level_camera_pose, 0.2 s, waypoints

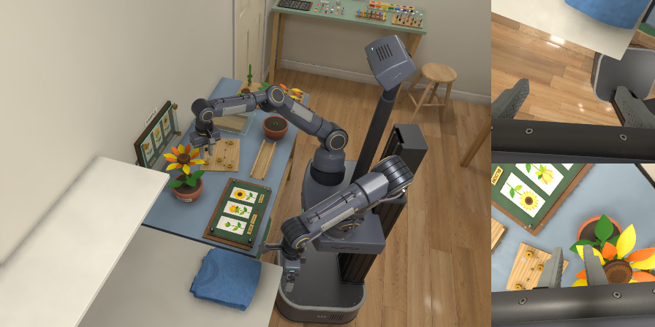R -136 1041 1051, 0 100 0, -88 0 -48, 25. L 160 1081 563, 0 100 0, 4 0 100, 110. Base. Camera 1335, 2 72 69, 100 -2 0
R466760513500600500412500452025 L540770391500600500504500600110 B500500500

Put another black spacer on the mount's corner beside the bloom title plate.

R464760527500600500411500454025
